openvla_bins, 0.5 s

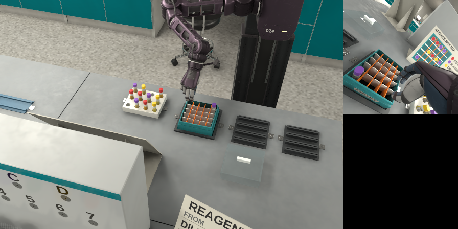R 84 -77 1553, -1 70 72, -38 66 -65, 28, tips 12 19 105, 20 59 105, 5 59 106, -9 34 55, -18 33 50. Base. Camera 1158, -1 -70 -72

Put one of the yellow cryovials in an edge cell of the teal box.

41 117 143 129 147 144 87 128 128 128 128 128 128 128 128 128 128 128 128 128 128 128 128 128 128
